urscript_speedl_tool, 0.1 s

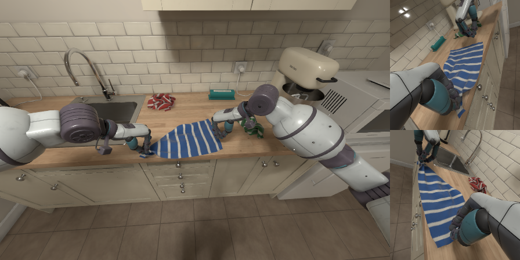R 120 457 423, 0 100 -1, -82 1 57, 0, tips 20 51 153, 30 65 155, 6 64 154. L -218 458 339, 0 100 1, -64 1 -77, 0, tips 20 -49 154, 30 -60 154, 5 -63 154. Base. Head -5 45. Camera 1449, 0 71 71, 100 0 0

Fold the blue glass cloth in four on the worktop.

speedl(in_tool([0.005, 0.008, 0.009, 0.00, 0.00, -0.09]), a=5) # right
rq_move(255) # right
set_thumb([0.000, -0.028, 0.008]) # right
set_index([0.000, 0.030, 0.010]) # right
set_middle([0.000, 0.036, 0.000]) # right
speedl(in_tool([0.000, 0.000, 0.000, 0.00, 0.00, 0.00]), a=5) # left
rq_move(255) # left
set_thumb([0.000, 0.000, 0.000]) # left
set_index([0.000, 0.000, 0.000]) # left
set_middle([0.000, 0.000, 0.000]) # left
set_base([0.000, 0.000, 0.00])
set_head([0.00, 0.00])
